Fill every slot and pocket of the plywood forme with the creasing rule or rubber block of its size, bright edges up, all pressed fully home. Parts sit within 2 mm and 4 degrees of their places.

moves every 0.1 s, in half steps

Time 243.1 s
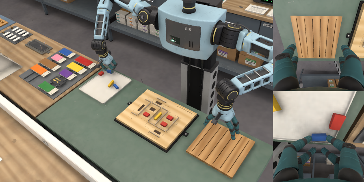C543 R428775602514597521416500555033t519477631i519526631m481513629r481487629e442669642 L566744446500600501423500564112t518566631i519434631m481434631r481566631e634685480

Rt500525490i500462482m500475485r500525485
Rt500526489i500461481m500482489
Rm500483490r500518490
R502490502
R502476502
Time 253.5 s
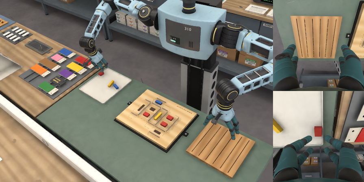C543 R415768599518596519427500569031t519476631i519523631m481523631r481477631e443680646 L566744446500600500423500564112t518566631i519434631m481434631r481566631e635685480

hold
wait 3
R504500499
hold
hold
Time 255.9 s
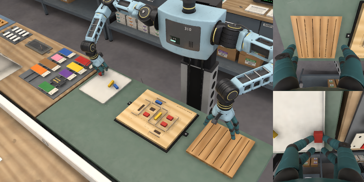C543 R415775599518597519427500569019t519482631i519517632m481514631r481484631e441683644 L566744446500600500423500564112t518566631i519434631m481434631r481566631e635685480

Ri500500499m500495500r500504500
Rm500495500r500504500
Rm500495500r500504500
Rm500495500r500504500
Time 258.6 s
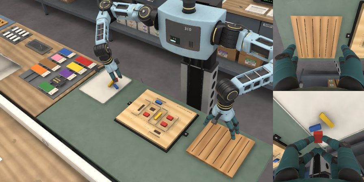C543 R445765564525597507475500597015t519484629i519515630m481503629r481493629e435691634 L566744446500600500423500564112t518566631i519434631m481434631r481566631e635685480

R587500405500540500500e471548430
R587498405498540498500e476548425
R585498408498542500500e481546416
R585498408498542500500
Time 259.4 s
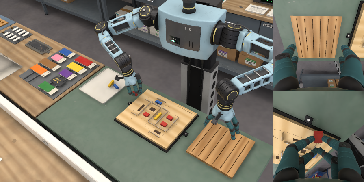C543 R473765532525597495522500598015t519484629i519515630m481503629r481493629e429709603 L566744446500600500423500564112t518566631i519434631m481434631r481566631e635685480

R585500406498542500500
R583498408498542500500
R575500420498542500500
R561502434498540500500
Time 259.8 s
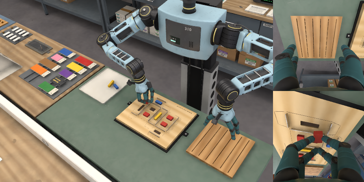C543 R489764513522597488548499588015t519484629i519515630m481503629r481493629e435716583 L566744446500600500423500564112t518566631i519434631m481434631r481566631e635685480

R543510456498536500500
R527516471498528500500
R514514487
R506508497498508500500
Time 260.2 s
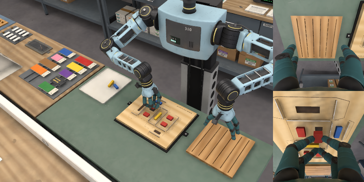C543 R495767506520597484563500578015t519484629i519515630m481503629r481493629e439719576 L566744446500600501423499564112t518566631i519434631m481434631r481566631e635685480

R500502502
hold
hold
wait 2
R497500505
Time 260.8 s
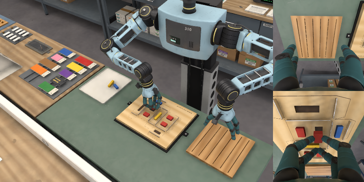C543 R495767506519597484564500577015t519484629i519515630m481503629r481493629e439719576 L566744446500600501423499564112t518566631i519434631m481434631r481566631e635685480

hold
hold
hold
hold
R497508507499500494500
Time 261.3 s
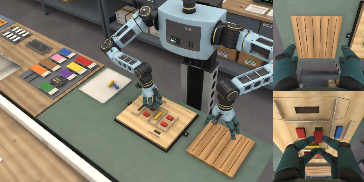C543 R495767506520597484564500577015t519484629i519515630m481503629r481493629e439719577 L566744446500600501423499564112t518566631i519434631m481434631r481566631e635685480

R494516511497500492500
R494518509497500492500
R497514507
R500510502
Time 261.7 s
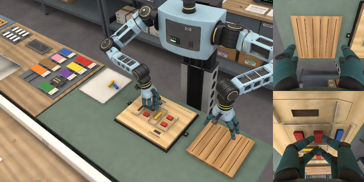C543 R494770507523596482564499577015t519484629i519515630m481503629r481493629e438721580 L566744446500600501423499564112t518566631i519434631m481434631r481566631e635685480

R504506499
R504504499
R502504502
R501504504
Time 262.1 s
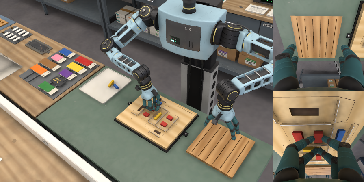C543 R495771507523596482564499577015t519484629i519515630m481503629r481493629e439721580 L566744446500600501423499564112t518566631i519434631m481434631r481566631e635685480

R499504504
hold
hold
R500500502
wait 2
Rt500510497i500481492m500484491r500516492
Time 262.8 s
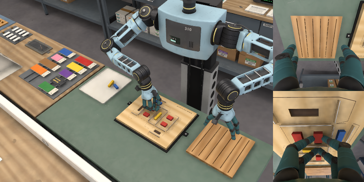C543 R495772507523596482564499577015t519484629i519515630m481503629r481493629e439721580 L566744446500600501423499564112t518566631i519434631m481434631r481566631e635685480

Rt500501500i500501500m500499500r500499500
Rt500498500i500502500m500502500r500498500
Rt500496500i500504500m500504500r500496500
Rt500491500i500507500m500514500r500488500
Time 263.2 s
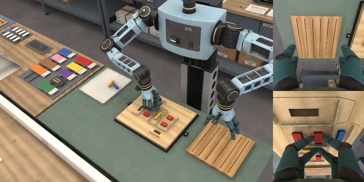C543 R495772507523596482564499577021t519481630i519518631m481505630r481490630e439721580 L566744446500600501423499564112t518566631i519434631m481434631r481566631e635685480

Rt500490501i500508500m500518501r500487501
Rt500495501i500505500m500516501r500489501
Rt500501501r500493501
hold
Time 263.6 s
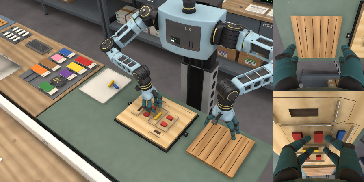C543 R495772507523596482564499577035t519474631i519525631m481522631r481478631e439721580 L566744446500600501423499564112t518566631i519434631m481434631r481566631e635685480

Rt500503500m500502500
hold
Rm500501500
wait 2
R501486504503500504500
R503474508505500505500
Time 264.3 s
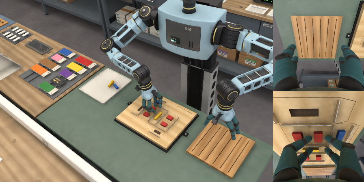C543 R495771507523596483564499577032t519476631i519525631m481524631r481476631e439721579 L566744446500600501423499564112t518566631i519434631m481434631r481566631e635685480

R514472520507498503500
R524484530508498499500t500499500
R521498529508498497500
R511506518
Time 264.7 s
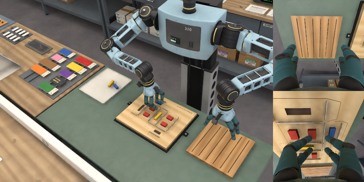C543 R498768511522597487563496578033t519476631i519525631m481524631r481476631e439720578 L566744446500600501423499564112t518566631i519434631m481434631r481566631e635685480

R503510508502498498500
R501512504
hold
hold
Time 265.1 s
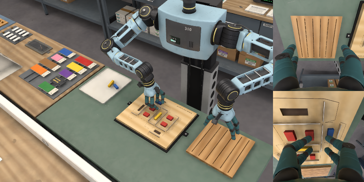C543 R498769511523597487562495578033t518476631i519525631m481524631r481476631e439721579 L566744446500600501423499564112t518566631i519434631m481434631r481566631e635685480

R500506502
hold
hold
R492490510t500485501i500512500m500512500r500487500
R481478520500498498500t500480501i500515500m500515500r500484500
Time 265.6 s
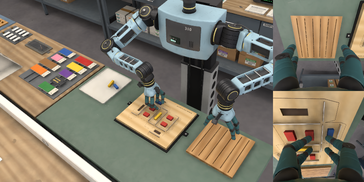C543 R498769512523597488562495578036t518474631i519526631m481526631r481474631e439721579 L566744446500600501423499564112t518566631i519434631m481434631r481566631e635685480

R462476535497496496500t500479500
R444484551495494497500t500494500
R425492566495492497500t500502500r500497500e462464594
R412496577498492498500
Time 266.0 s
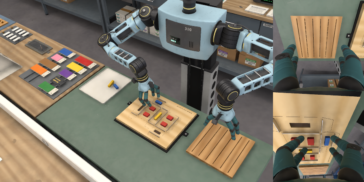C543 R490766519525596486560496580065t518458631i519539631m481539631r481461631e433717590 L566744446500600501423499564112t518566631i519434631m481434631r481566631e635685480

R407500582498492498500
R405500584498492498500
R405500584498492498500
R405500584498492498500
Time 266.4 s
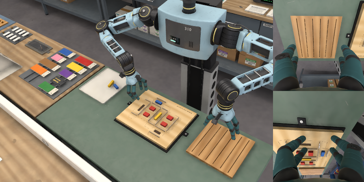C543 R473766533526595485556498583063t518460631i519539631m481539631r481460631e430707612 L566744446500600501423499564112t518566631i519434631m481434631r481566631e635685480

R405500584497492496500
R403500584498492498500
R405498582498492498500
R405500582498494498500
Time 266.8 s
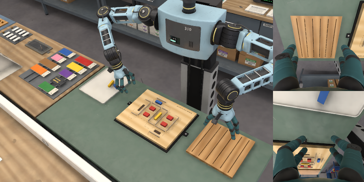C543 R456766548528595485551498586063t518460632i519539631m481539631r481460631e433695630 L566744446500600501423499564112t518566631i519434631m481434631r481566631e635685480

R405500582498492498500
R407500582498492498500
R418498574498492498500
R434500561498492498500
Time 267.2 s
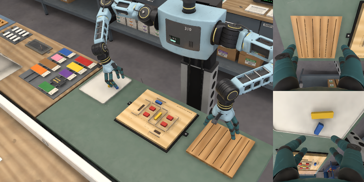C543 R440766562530594484547500588063t518460632i519539631m481539631r481460631e438685640 L566744446500600501423499564112t518566631i519434631m481434631r481566631e635685480

R453508545498494498500
R469514530
R485512517500498500500
R493506507500498500500
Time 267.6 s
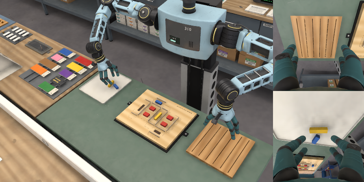C543 R433767568532593484545500589063t518460632i519539631m481539631r481460631e439683642 L566744446500600501423500564112t518566631i519434631m481434631r481566631e635685480

R500500502
hold
hold
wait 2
R504498499
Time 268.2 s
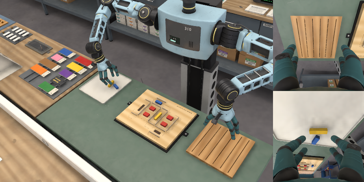C543 R433768568532593484544500590063t518460632i519539631m481539631r481460631e439683642 L566744446500600501423500564112t518566631i519434631m481434631r481566631e635685480

hold
hold
R502500500
hold
hold
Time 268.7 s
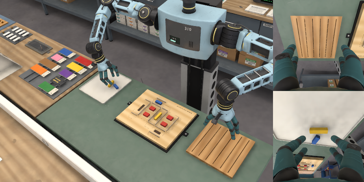C543 R433768568532593484544500590063t518460632i519539631m481539631r481460631e439683642 L566744446500600501423500564112t518566631i519434631m481434631r481566631e635685480

R500514502
R501528504
R501536504
R501534504
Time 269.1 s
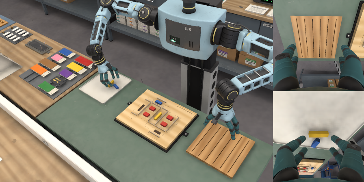C543 R433772568532593484544500590063t518460632i519539631m481539631r481460631e438685641 L566744446500600501423500564112t518566631i519434631m481434631r481566631e635685480

R502522502
hold
hold
hold
Rt500505500i500494500m500494500r500506500
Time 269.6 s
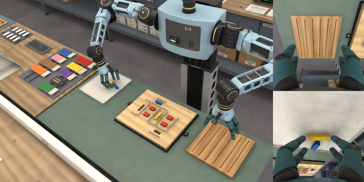C543 R433774568532593484544500590063t518460632i519539631m481539631r481460631e438686640 L566744446500600500423500564112t518566631i519434631m481434631r481566631e635685480

Rt500511500i500488500m500488500r500512500
Rt500512500i500488500m500488500r500512500
Rt500512500i500488500m500488500r500512500
Rt500501500i500498500m500498500r500502500
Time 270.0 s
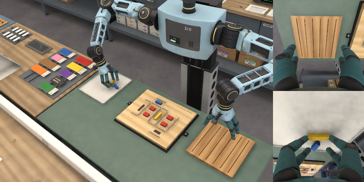C543 R433774568532593484544500590050t518468632i519534631m481528631r481472631e438686640 L566744446500600501423500564112t518566631i519434631m481434631r481566631e635685480

Rt500510497i500483496m500488496r500513496
Rt500519494i500468490m500476491r500525490
Rt500526491i500460484m500468485r500533485
Rm500476489r500524489
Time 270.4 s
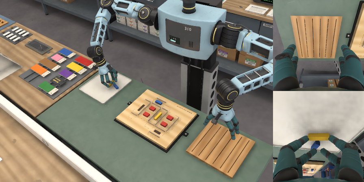C543 R433774568532593484544500590047t518469631i519533631m481507624r481493624e438686640 L566744446500600500423500564112t518566631i519434631m481434631r481566631e635685480

Rt500528491i500457482m500486493r500514493
R500496502r500512494
R500484502i500458483
R502468500
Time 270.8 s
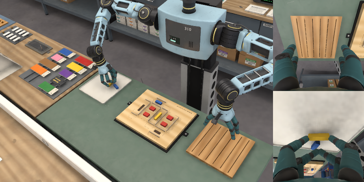C543 R433773568532593484544500590047t518470631i519533631m481506624r481495624e438685640 L566744446500600501423500564112t518566631i519434631m481434631r481566631e635685480

R509458492
R517458483500502500500
R532464466500506500500
R545472447500508500500
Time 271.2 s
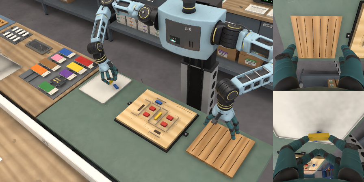C543 R437766564531594484546500589047t518470631i519533631m481506624r481495624e439684641 L566744446500600500423500564112t518566631i519434631m481434631r481566631e635685480

R562482428500510500500
R572490414500510500500
R577496407498510498500
R579498407498508498500
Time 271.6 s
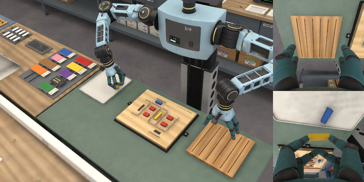C543 R449765549531593482552500586047t518470631i519533631m481506624r481495624e434691634 L566744446500600500423500564112t518566631i519434631m481434631r481566631e634685480

R579500407498508500500e472558422
R579500409500510500500e476558413
R579498407500510500500
R579498409500510500500
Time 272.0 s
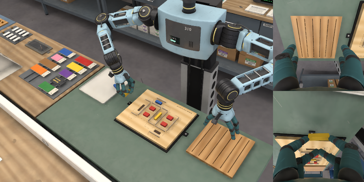C543 R462765532530594481556499583047t518470631i519533631m481506624r481495624e430702619 L566744446500600500423500564112t518566631i519434631m481434631r481566631e635685480

R579498407498510500500
R578500411498510500500
R569498421498510500500
R557500435498508500500
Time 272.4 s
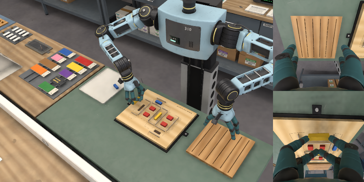C543 R475765516528594479561499579047t518470631i519533631m481506624r481495624e430712601 L566744446500600500423500564112t518566631i519434631m481434631r481566631e635685480

R541506454498508500500
R525512471498506500500
R514512487
R506506497
